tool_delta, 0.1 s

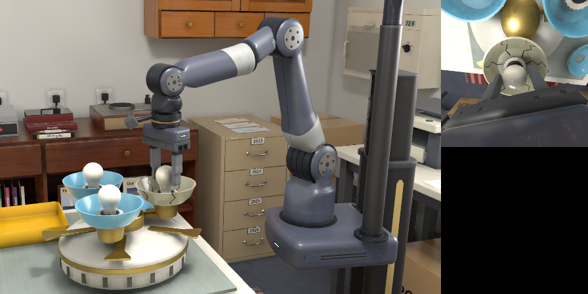R -116 393 1233, 0 100 0, -74 0 67, 57. Base. Camera 606, 1 25 97, 100 -2 0

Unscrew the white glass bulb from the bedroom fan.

R500500500500500500484
